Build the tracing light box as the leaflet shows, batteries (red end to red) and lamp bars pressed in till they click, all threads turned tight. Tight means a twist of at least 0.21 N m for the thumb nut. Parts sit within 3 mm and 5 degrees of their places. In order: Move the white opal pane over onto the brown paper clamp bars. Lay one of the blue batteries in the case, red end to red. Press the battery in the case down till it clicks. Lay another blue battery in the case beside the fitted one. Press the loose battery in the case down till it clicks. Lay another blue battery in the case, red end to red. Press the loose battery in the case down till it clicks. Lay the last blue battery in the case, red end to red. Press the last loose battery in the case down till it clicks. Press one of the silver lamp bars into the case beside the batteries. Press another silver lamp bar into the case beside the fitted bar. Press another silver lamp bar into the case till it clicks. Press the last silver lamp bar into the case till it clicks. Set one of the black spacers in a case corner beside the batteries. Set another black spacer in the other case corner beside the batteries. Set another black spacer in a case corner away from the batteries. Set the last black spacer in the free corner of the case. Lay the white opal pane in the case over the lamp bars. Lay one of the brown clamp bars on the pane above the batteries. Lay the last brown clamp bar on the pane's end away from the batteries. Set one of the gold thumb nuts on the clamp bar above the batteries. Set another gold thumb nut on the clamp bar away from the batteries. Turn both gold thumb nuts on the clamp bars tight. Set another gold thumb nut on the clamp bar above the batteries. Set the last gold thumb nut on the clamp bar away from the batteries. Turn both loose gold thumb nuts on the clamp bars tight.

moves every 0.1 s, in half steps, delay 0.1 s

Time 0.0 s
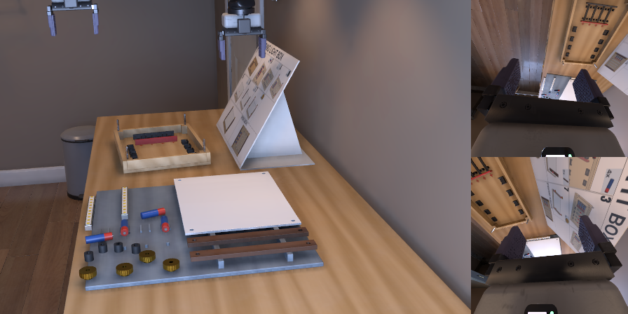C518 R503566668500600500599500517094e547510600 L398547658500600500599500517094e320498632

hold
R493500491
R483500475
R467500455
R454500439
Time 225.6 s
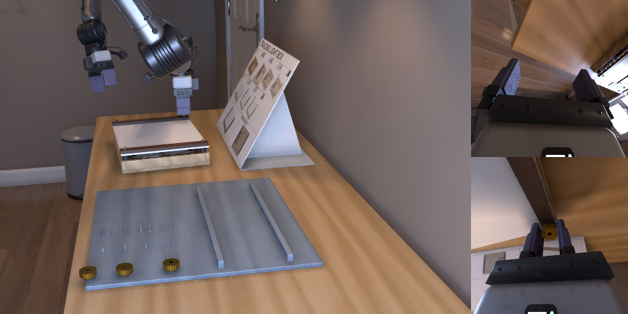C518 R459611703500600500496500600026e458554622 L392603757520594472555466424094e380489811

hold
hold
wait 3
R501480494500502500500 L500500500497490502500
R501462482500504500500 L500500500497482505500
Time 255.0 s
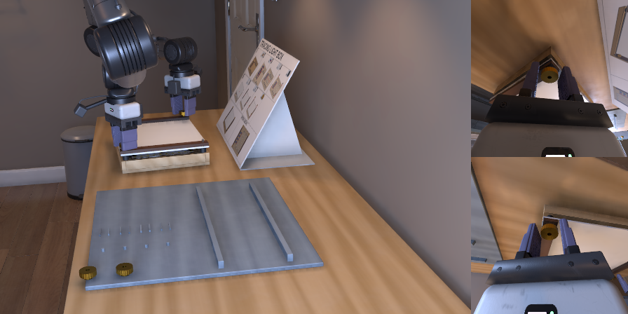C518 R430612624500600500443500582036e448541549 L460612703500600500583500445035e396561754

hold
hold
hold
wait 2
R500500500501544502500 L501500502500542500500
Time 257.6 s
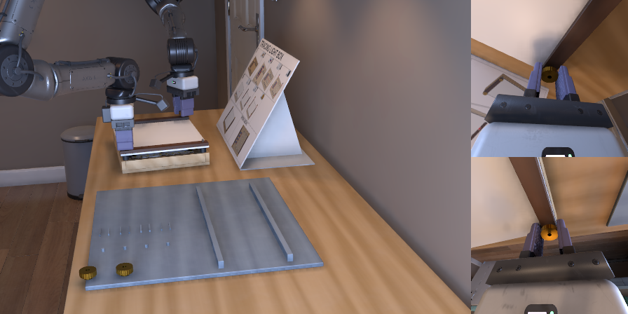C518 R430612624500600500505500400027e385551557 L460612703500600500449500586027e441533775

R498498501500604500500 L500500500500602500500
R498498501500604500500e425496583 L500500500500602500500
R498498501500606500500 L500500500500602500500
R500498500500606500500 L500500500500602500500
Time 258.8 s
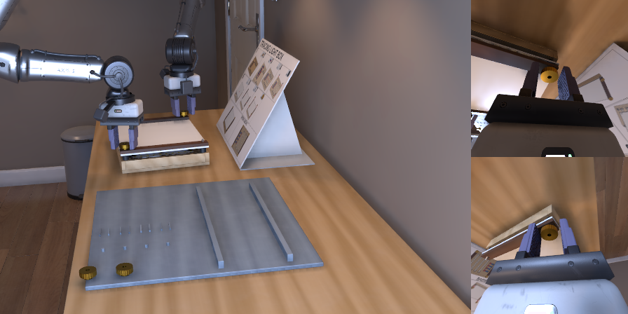C518 R429612624500600500401500511036e352547605 L460612703500600500591500541036e464515766

R502500503500492500500 L502500499500494500500
R501500502500456500500 L500500497500458500500
R500500500500418500500e531516404 L499500498500420500500
R499500498500398500500 L497502500500400500500
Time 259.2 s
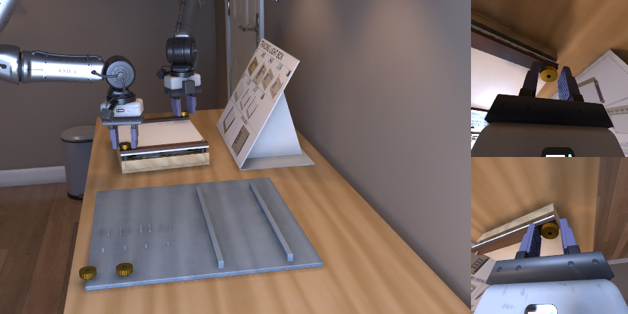C518 R430612624500600500400500491036e353548602 L460612703500600500581500559036e462516767

R500500500500394500500 L500502500500398500500
R500500500501394502500e566512391 L501500502500398500500
R500500500501394502500 L501500502500398500500
R502500499500394500500 L500500497500398500500
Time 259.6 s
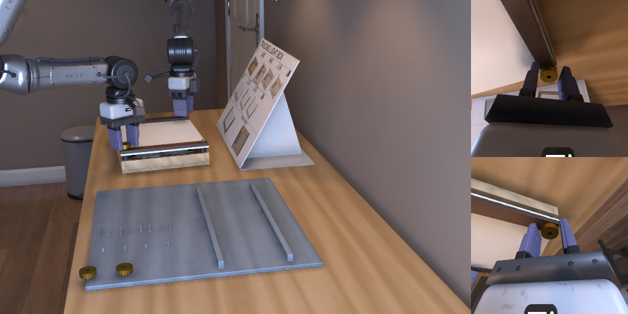C518 R430612624500600500444500417036e368551573 L460612703500600500510500600036e450526773

R500500500500396500500 L500500500500398500500
R500500500501396502500 L500500500500398500500
R500500500501396502500e591496435 L500500500502398499500
R500500500500396500500 L500500500502398499500
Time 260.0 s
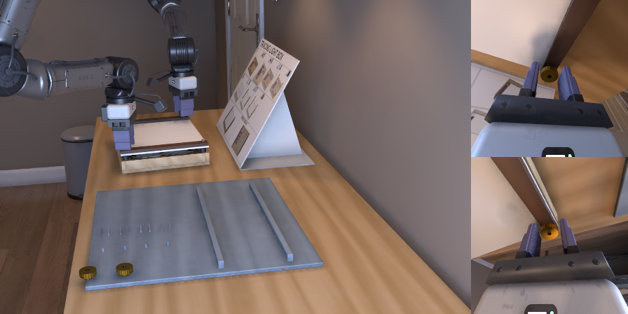C518 R430612624500600500517500402036e385551557 L460612703500600500439500579036e440533775

R500500500500396500500 L500500500500398500500
R501500502500396500500 L498502501500398500500
R501500502500394500500 L500500500500398500500
R500500500501394502500 L502500499500398500500e462526494
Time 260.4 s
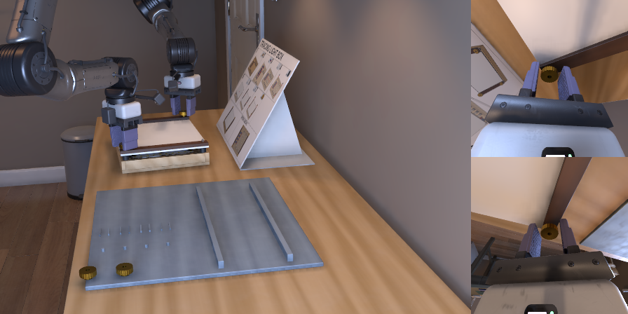C518 R430612624501600500581499442036e402549549 L460612703500600500401500517036e431540775

R500500500500394503500 L500500500500398500500
R502500499500396500500 L500500500502398499500
R500500500500396500500 L499500498502398499500
R498500501500396500500 L499500498500398500500
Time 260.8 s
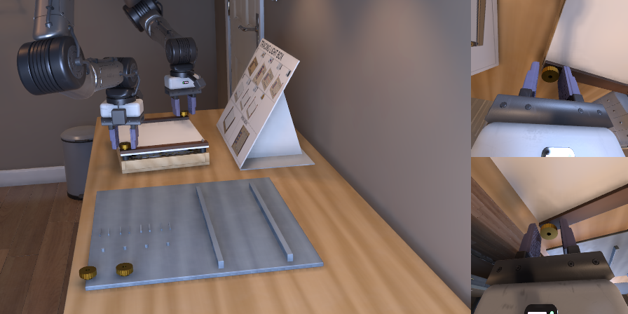C518 R430612624500600500600500505036e414548546 L460612703500600500412500453036e424544773

R501500502500394500500 L500500500500398500500
R500500500500394500500 L500500500500398500500
R500500497500394500500 L499502498500398500500e458526477
R500500500498396501500 L500500500502398499500
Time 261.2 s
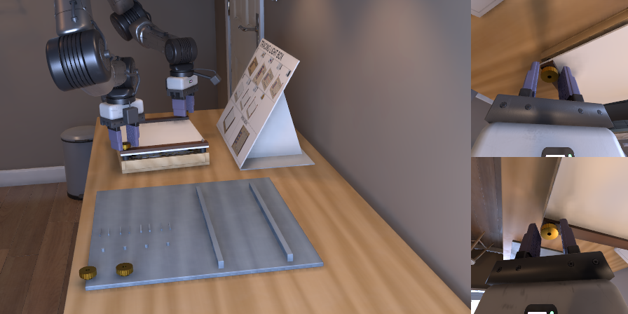C518 R430612624500600500560500580036e430545545 L460612702499600500477500403036e412552768

R501500502498396501500 L501500502502398499500
R501500502500394500500 L500500500500398500500
R499498498501394502500 L499500498500398500500
R500498500501394502500 L500500497500398500500e456526458
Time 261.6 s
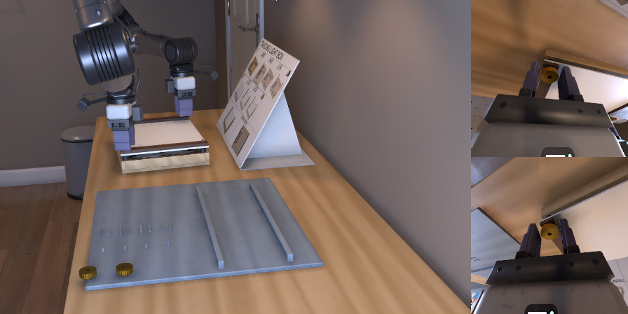C518 R430612624500600500496500600036e439543546 L460612703500600500541500409036e405556762

R500500500500402500500 L500500500502404499500
R501500502500438500500 L501500502502440499500
hold
hold
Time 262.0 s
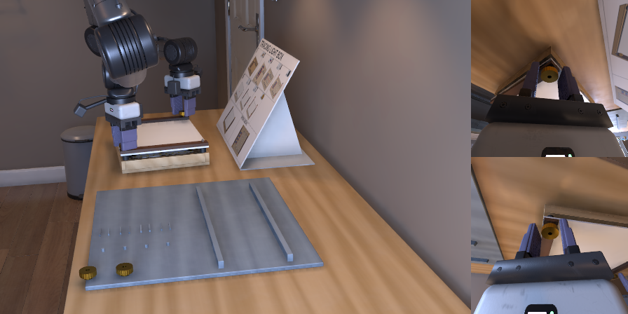C518 R430612624500600500443500582036e449540549 L460612703500600500583500444036e397561754

R500500500500500500464 L500500500500500500464
hold
hold
hold
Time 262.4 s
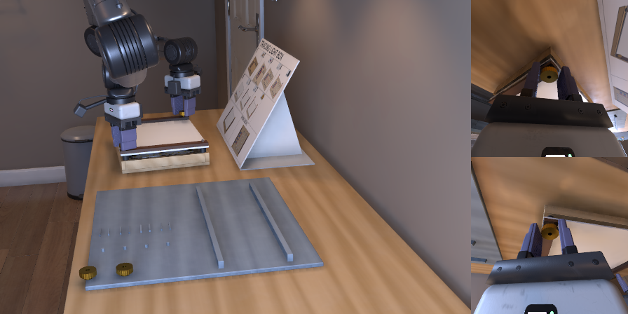C518 R430612624500600500443500582027e449540549 L460612703500600500583500444028e397561754

hold
hold
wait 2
R500500500500544500500 L500500500500542500500
R500500500500588500500 L500500500500584500500
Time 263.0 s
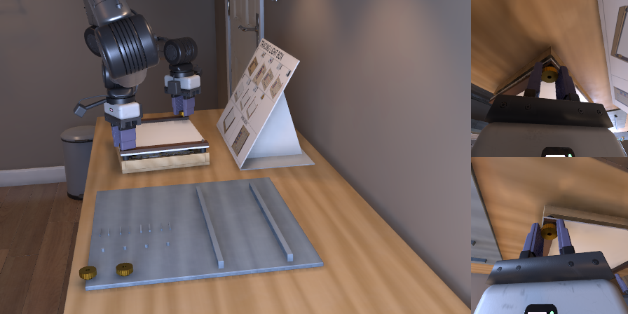C518 R430612624500600500445500584026e449540549 L460612703500600500581500442027e397561754

R500500500500604500500 L500500500500602500500
R500500500500604500500 L500500500500602500500e550470547
R500500500500606500500 L500500500500602500500
R502500499500606500500 L500500500500602500500
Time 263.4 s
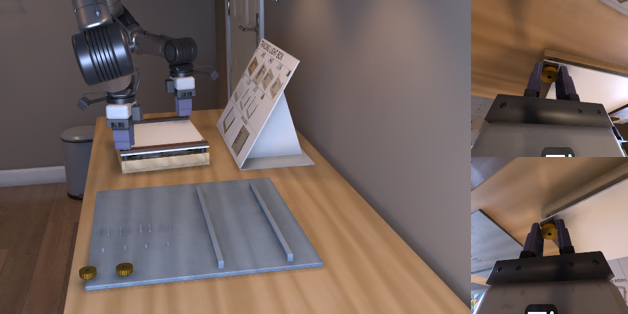C518 R430612624500600500518500598026e439543546 L460612703500600500522500402027e406556763

R502500499500606500500 L500500500500602500500
R502500499500606500500 L500500500500602500500
R502500499500606500500 L500500500500604500500
R500500500500606500500 L500500500500602500500
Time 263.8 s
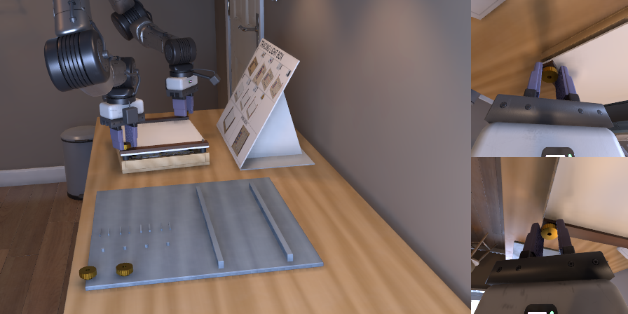C518 R430612624500600500587500549026e423546545 L460612703500600500441500419027e418549770

R500500500500606500500 L500500500500602500500
R500500500500604500500 L500500500500602500500e549468517
R500500500500604500500 L500500500500602500500
R500500500500606500500 L500500500500604500500
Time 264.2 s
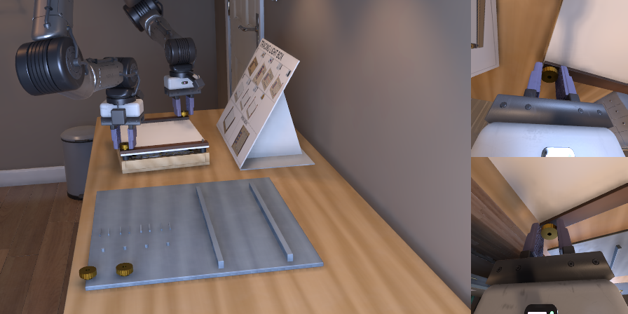C518 R430612624500600500597500475026e410549547 L460612702500600500402500481027e427542774

R500500500500606500500 L500500500500602500500
R500500500500606500500 L500500500500602500500
R500500500500606500500 L500500500500602500500
R500500500500604500500 L501500502500602500500
